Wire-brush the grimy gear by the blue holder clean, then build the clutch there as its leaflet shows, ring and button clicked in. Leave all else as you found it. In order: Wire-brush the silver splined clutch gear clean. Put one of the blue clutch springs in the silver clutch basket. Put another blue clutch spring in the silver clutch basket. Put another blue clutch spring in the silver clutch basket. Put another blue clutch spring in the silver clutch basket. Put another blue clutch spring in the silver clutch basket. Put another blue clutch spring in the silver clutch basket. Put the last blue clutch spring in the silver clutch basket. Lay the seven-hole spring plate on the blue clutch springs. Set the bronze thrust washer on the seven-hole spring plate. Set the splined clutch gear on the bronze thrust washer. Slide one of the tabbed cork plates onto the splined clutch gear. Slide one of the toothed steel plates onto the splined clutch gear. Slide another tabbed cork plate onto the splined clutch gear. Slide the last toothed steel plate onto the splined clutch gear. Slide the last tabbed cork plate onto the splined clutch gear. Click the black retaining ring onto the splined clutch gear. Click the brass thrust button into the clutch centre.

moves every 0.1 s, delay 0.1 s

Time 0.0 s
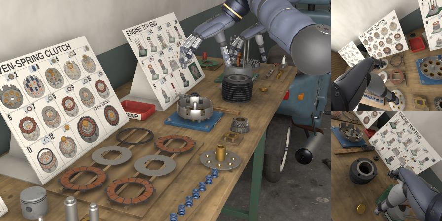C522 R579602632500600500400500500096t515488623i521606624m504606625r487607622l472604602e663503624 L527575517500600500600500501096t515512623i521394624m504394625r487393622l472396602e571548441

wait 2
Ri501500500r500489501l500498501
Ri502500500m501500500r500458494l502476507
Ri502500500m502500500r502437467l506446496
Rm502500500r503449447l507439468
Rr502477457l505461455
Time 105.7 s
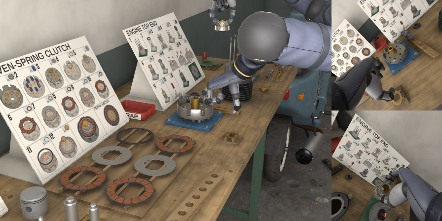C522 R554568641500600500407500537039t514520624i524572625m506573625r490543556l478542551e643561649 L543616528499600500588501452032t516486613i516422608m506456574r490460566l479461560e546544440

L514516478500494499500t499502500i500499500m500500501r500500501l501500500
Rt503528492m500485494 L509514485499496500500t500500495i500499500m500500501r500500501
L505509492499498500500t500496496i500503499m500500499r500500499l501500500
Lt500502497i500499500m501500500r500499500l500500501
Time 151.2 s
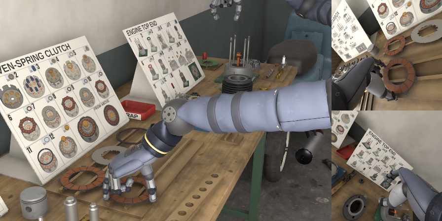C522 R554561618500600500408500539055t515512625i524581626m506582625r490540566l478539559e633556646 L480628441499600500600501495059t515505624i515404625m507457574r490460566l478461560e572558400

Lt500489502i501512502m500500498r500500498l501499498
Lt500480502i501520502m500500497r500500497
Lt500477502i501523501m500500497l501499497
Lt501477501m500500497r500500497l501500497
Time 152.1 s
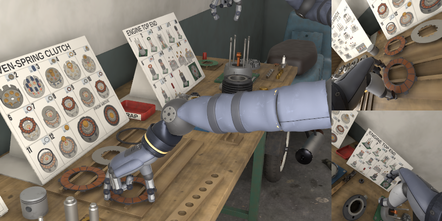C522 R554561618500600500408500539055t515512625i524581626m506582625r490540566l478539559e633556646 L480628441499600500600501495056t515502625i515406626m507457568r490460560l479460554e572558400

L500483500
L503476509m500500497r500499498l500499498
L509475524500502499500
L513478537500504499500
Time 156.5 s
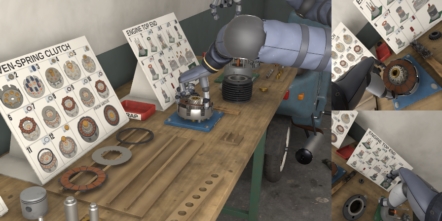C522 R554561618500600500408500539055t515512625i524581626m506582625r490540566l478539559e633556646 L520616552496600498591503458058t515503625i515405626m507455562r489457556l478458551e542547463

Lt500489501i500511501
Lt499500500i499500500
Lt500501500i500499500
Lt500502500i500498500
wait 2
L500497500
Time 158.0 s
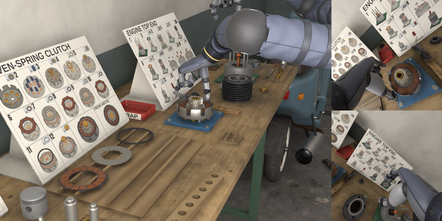C522 R554561618500600500408500539055t515512625i524581626m506582625r490540566l478539559e633556646 L520609551496600499591503458062t515506625i515400626m507457573r490459563l478460556e542544462

L497500495t500493500i500506500m500500501r500501503l501501503
L491502487500499500500t500490500i500509500
L483504477500498500500t500491499i500509499e501501481
L477505469500496499500t500492499i500509499e502502476
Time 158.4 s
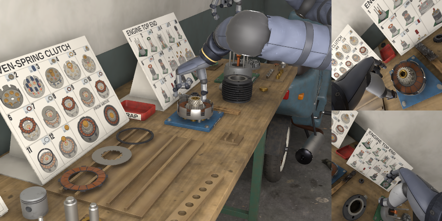C522 R554561618500600500408500539055t515512625i524581626m506582625r490540566l478539559e633556646 L516610546496600498591503459048t515497625i515410626m507457574r490460566l479461559e542544457

L473505463500495499500t500491500i500510500e504502469
L471506459500494500500t500488500i500512500
L469505458501493500500t500489500i500512500
L469506458501493500500t500491500i500505500
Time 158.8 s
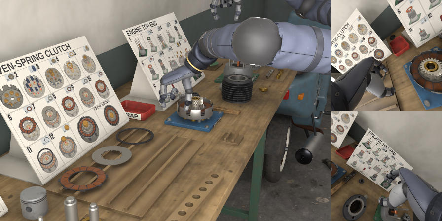C522 R554561618500600500408500539055t515512625i524581626m506582625r490540566l478539559e633556646 L503612528497600499595502468029t515484625i515423625m507457574r490460566l479461559e544547443

L469506458500493500500t500498500i500504500e507503476
L469506457500492500500t500498500
L469505458501493500500i500504499
L469506458501493499500t500491498i501511498m500500498r500500498l500499499
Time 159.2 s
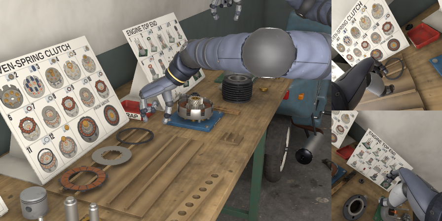C522 R554561618500600500408500539055t515512625i524581626m506582625r490540566l478539559e633556646 L489615510498600500598502479024t515481625i515427625m507457574r490460566l479461559e548549432

L470506459500494500500t500499500i500499500m499500500r500500501l500499500
L473505463500495500500i500497501m500500501r500500501l500500501e505502489
L477504469500496500500
L482502476
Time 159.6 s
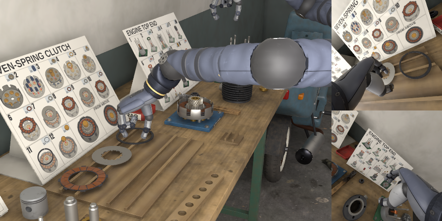C522 R554561618500600500408500539055t515512625i524581626m506582625r490540566l478539559e633556646 L477617493499600500599501486022t515479624i515428625m506457574r490460566l479461560e550551427

L489502485500499501500
L496501494
hold
hold
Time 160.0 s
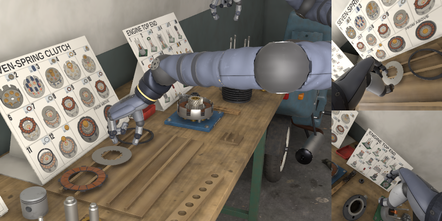C522 R554561618500600500408500539055t515512625i524581626m506582625r490540566l478539559e633556646 L474618489498600500599502487022t515479625i515428626m507457574r490460566l479461560e551552426

hold
hold
hold
L500499501
hold
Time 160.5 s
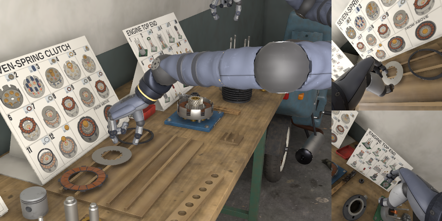C522 R554561618500600500408500539055t515512625i524581626m506582625r490540566l478539559e633556646 L474618489498600500599502487022t515479625i515428626m507457574r490460566l479461560e550552426

hold
hold
L500508500
L500516500501501499500
L500519500
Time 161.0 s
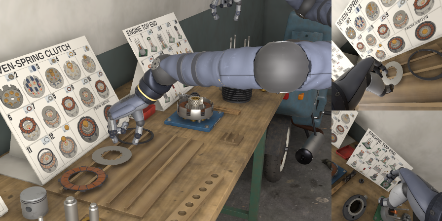C522 R554561618500600500408500539055t515512625i524581626m506582625r490540566l478539559e633556646 L474620490498600500599502487022t515479625i515428626m507457574r490460566l479461560e550554426

L499518499
L500515500
L500511500
L497505500
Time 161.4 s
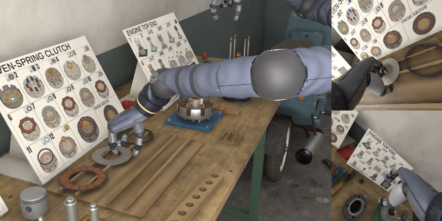C522 R554561618500600500408500539055t515512625i524581626m506582625r490540566l478539559e633556646 L474628490499600501599501486022t515479625i515428626m507457574r490460566l479461560e549557427

L494502501
L492500502e496498508
L491500501
Lt500499500
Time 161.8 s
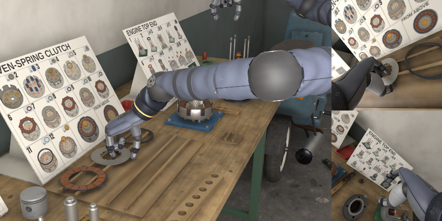C522 R554561618500600500408500539055t515512625i524581626m506582625r490540566l478539559e633556646 L471628490499600501599501486023t515480625i515428626m507457574r490460566l479461560e548556430

L500502500
hold
hold
hold
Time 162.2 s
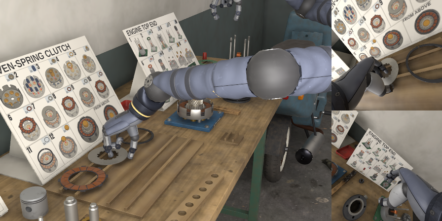C522 R554561618500600500408500539055t515512625i524581626m506582625r490540566l478539559e633556646 L470629490499600501599501486022t515479624i515428626m507457574r490460566l479461560e548557430

Lt500495500i500505500
hold
Lt500494500i499506500
Lt500494500i500506500
Lt500494500i500506500
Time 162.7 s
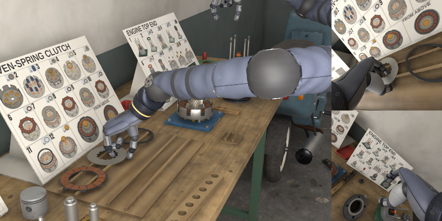C522 R554561618500600500408500539055t515512625i524581626m506582625r490540566l478539559e633556646 L471629490499600501599501486016t515476625i515433626m507457574r490460566l479461560e548557430

Lt500494500i500506500
Lt500495499i500504499
Lt501489497i502510497m500500498r500500498l500499498
Lt501483495i502515495m500500497r500500497l501500497
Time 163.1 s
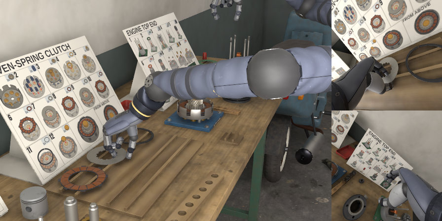C522 R554561618500600500408500539055t515512625i524581626m506582625r490540566l478539559e633556646 L471629490499600501599501486012t515474625i515437626m507457574r490460566l479461560e548557430

Lt502481494i503516494m500500497l501500497
Li503517494m500500497r500500497l501499497
Lm500500497r500500497l501499497
Lt501482495m500500497
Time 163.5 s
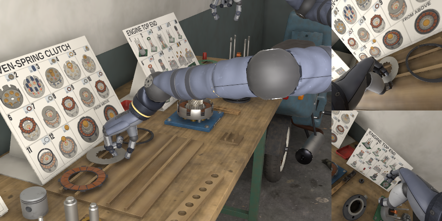C522 R554561618500600500408500539055t515512625i524581626m506582625r490540566l478539559e633556646 L470629490499600501599501486009t515471624i516439625m507457570r490460562l479460555e548557430

Lm500500497r500500497l500500498
hold
Lm500500497r500499497l500500498
hold
Lm500500497r500499498l500499498
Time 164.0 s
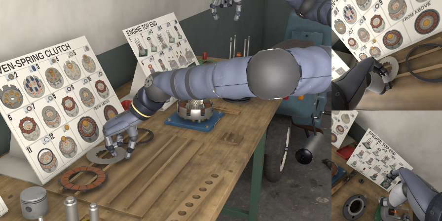C522 R554561618500600500408500539055t515512625i524581626m506582625r490540566l478539559e633556646 L470629490499600501599501486009t515471624i516439625m507456566r490459558l479460553e548557430

L500499500
L500491501
L503482504m500499499r500499499l500499499
L512478513500503501500
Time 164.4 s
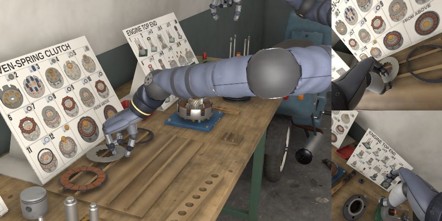C522 R553561618500600500408500539055t515512625i524581626m506582625r490540566l478539559e633556646 L471625491499600501599501486009t515471624i516439625m507456564r490459557l478459551e548555429

L522478522500505502500
L529481529500506502500t502483495m500499499r500499499e501488500
L532483533500507501500
L534486535500508501500
